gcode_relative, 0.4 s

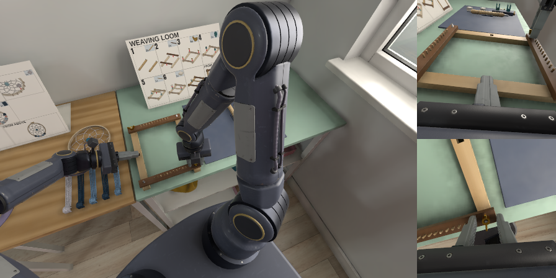R 333 -195 46, 0 0 -100, -43 -90 0, 34. L 508 -21 31, -16 -90 -41, -98 18 -1, 0. Base. Head -35 56. Camera 29 -41 704, 46 -32 -83, -57 -82 0

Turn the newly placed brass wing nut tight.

T1 G91 G1 X-0.2 Y-0.2 Z-0.5 A0.0 B0.0 C0.0 S0.4
